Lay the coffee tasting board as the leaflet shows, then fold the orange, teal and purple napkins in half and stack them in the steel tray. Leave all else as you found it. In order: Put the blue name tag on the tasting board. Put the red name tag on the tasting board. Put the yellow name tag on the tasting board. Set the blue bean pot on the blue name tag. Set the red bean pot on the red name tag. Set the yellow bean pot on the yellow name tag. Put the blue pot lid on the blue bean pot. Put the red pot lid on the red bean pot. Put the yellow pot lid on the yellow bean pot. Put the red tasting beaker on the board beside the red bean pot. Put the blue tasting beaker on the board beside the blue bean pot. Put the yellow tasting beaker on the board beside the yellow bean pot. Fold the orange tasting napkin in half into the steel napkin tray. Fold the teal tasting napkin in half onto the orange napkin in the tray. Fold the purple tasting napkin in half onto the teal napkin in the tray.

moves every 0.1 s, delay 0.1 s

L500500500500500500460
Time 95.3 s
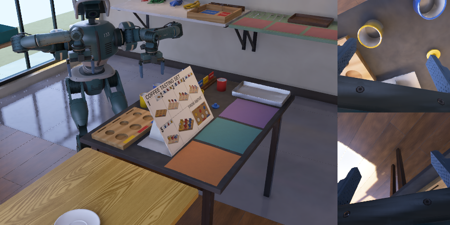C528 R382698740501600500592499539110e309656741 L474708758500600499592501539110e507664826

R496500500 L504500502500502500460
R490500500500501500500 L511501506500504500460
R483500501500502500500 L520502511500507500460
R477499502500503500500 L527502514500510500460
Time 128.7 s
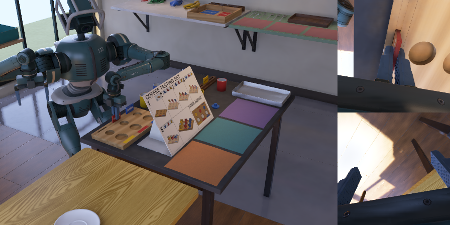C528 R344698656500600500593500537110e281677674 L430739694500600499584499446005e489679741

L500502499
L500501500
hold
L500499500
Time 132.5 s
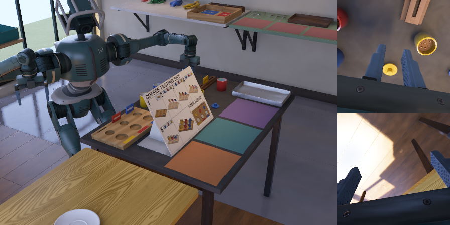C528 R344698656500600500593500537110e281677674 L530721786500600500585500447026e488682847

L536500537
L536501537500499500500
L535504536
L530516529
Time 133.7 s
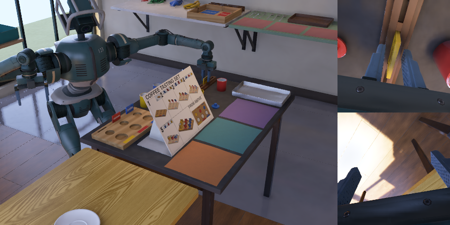C528 R344698656500600500593500537110e281677674 L555739812500600500585500448026e488682847

hold
L500500500500500500495
hold
L500500500500500500495
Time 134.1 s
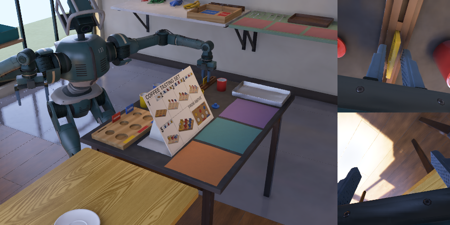C528 R344698656500600500593500537110e281677674 L555739812500600500585500448021e488682846

L500500500500500500495
L500500500500500500495
L500500500500500500495
L500500500500500500496
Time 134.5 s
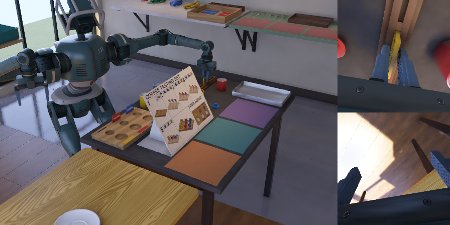C528 R344698656500600500593500537110e281677674 L555739812500600500585500448011e488682846

L500500500500500500497
hold
L500500500500500500497
hold
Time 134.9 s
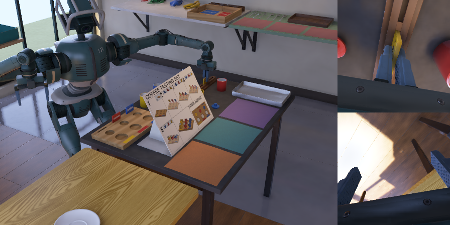C528 R344698656500600500593500537110e281677674 L555739812500600500585500448006e488682846

hold
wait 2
L500491500500500500505
L500482500
L500472500
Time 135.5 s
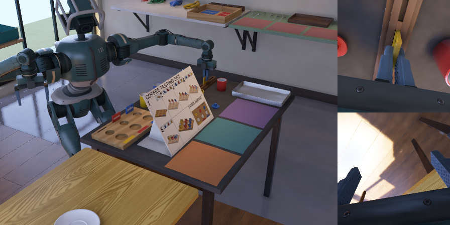C528 R344698656500600500593500537110e281677674 L555738812500600500585500448005e488682847

L499466499
L493463492e500503498
L485465483
L476477474
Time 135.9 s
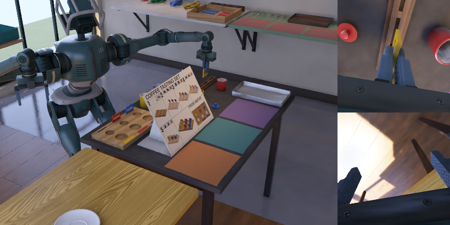C528 R344698656500600500593500537110e281677674 L553722810500600500585500448005e488682846

L469491467500500500500
L465499465
L465500464
L465501463
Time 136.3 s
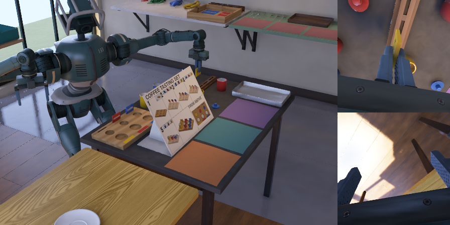C528 R344698656500600500593500537110e281677674 L540718796501600500585499448005e487682847

L465501462
L465501463
L465501463
L466500463
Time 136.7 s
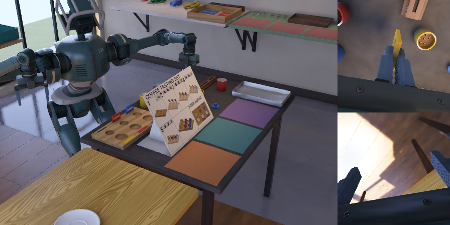C528 R344698656500600500593501537110e281677674 L525718780501600500586499448005e489681845

L465500463500501500500
L465500464
L465500464
L466500464e517495471
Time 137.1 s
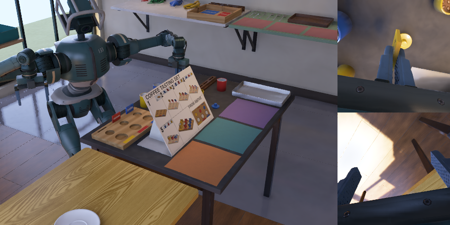C528 R344698656500600500593501537110e281677674 L510718765501600500585499447005e495680838

Re499499501 L466500463e517492469
L465501464
L466500464
L465501464
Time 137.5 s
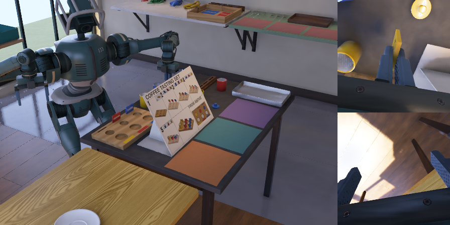C528 R344698656499600500593501537110e281677674 L497718751501600500585499447005e502678825

L465501464
L465501465e509492453
L465500465e506492451
L465500464e503492450
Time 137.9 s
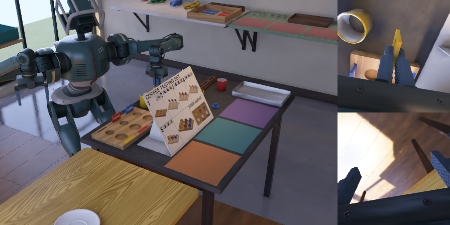C528 R344698656499600500593501537110e281677674 L480719734501600500585500447005e508675805

L465501464e499493448
L465501465e495495448
L464502465500501500500e492495449
L464502465
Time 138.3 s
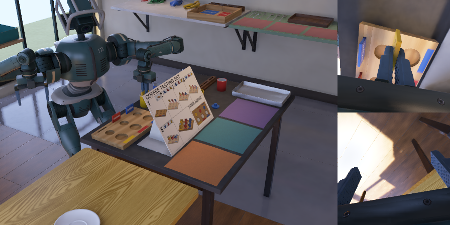C528 R344698656499600500593501537110e281677674 L465719718500600500585500447005e508672783

L465501465
L464501465499500500500
L464501465
L465501465e475494458
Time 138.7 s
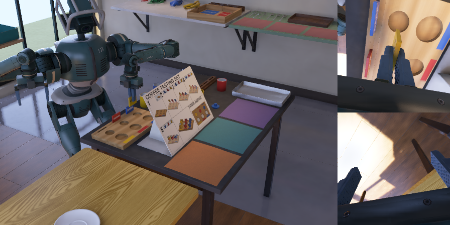C528 R344698656499600500593501537110e281677674 L449720703501600501585500447005e501671761

L465501465
L464501464
L464501465
L465501465
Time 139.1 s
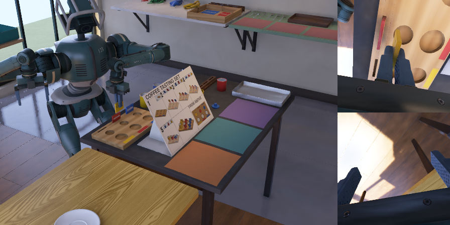C528 R344698656499600500593501537110e281677674 L436720690500600501585500447005e489669743

L465503465
L468512469
L473521474
L483526483e481511487
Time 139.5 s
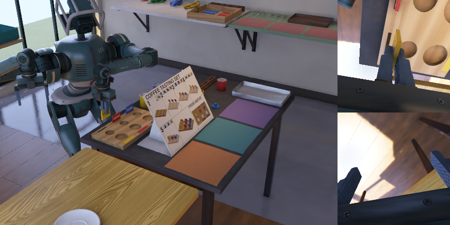C528 R344698656499600500593501537110e281677674 L419724674500600501585500447005e474671729

L491527492e491509494
L497523497e498511498
L498516499e499508499
L499507499e500503500
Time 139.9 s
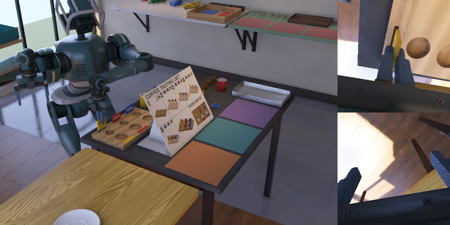C528 R344698656500600500593501537110e281677674 L416734671500600500585500447005e468676725

hold
hold
hold
L500501501500501500500
L500502502
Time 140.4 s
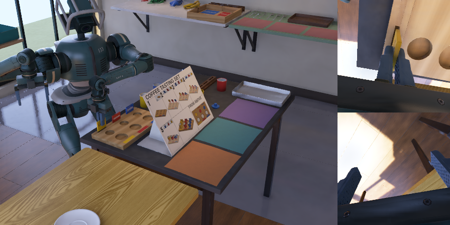C528 R344698656500600500593501537110e281677674 L415735671500600500585500447005e468676725

L501504501
L501505500
L500506500
L500506500
